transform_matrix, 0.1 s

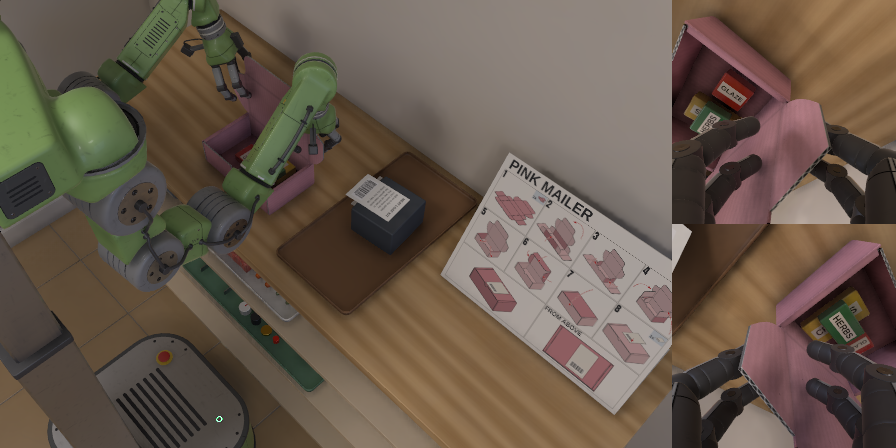R 552 -82 1008, 16 27 -95, -77 64 5, 39, tips 18 -28 146, 18 27 147, -18 27 147, -18 -27 147. L 553 149 1008, 16 -28 -95, 77 63 -5, 39, tips 18 27 147, 18 -28 146, -18 -27 146, -18 27 147. Base. Camera -137 -885 2110, 42 44 -80, 72 -69 0
right matrix: -0.620 -0.767 0.163 0.552 -0.720 0.639 0.270 -0.082 -0.312 0.050 -0.949 1.008; gripper: 0.039; thumb: 0.018 -0.028 0.146; index: 0.018 0.027 0.147; middle: -0.018 0.027 0.147; ring: -0.018 -0.027 0.147
left matrix: -0.613 0.773 0.161 0.553 0.724 0.632 -0.277 0.149 -0.316 -0.054 -0.947 1.008; gripper: 0.039; thumb: 0.018 0.027 0.147; index: 0.018 -0.028 0.146; middle: -0.018 -0.027 0.146; ring: -0.018 0.027 0.147
base: 0.000 0.000 0.000

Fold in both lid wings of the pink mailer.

right matrix: -0.780 -0.604 0.167 0.544 -0.553 0.788 0.271 -0.086 -0.295 0.119 -0.948 1.008; gripper: 0.027; thumb: 0.018 -0.023 0.146; index: 0.018 0.021 0.146; middle: -0.018 0.021 0.146; ring: -0.018 -0.021 0.146
left matrix: -0.775 0.611 0.162 0.545 0.558 0.782 -0.277 0.150 -0.296 -0.124 -0.947 1.009; gripper: 0.024; thumb: 0.018 0.020 0.144; index: 0.018 -0.018 0.144; middle: -0.018 -0.017 0.143; ring: -0.018 0.016 0.144
